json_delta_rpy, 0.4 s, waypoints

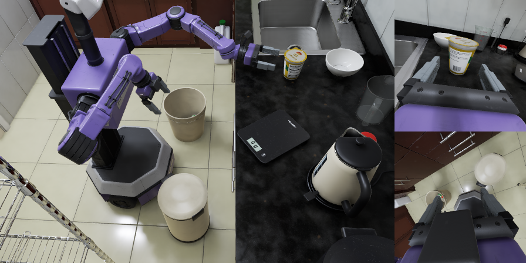R 343 -119 851, 37 11 -92, -18 -97 -18, 94. L 787 144 869, 98 -19 -7, -19 -98 0, 94. Camera 661 -913 1707, -14 60 -79, 99 14 -7

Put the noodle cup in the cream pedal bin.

{"right": {"position": {"x": 0.0, "y": -0.1, "z": 0.0}}, "left": {"position": {"x": 95.9, "y": -20.5, "z": -8.7}, "rotation": {"roll": 0.0, "pitch": 0.1, "yaw": -0.1}}}
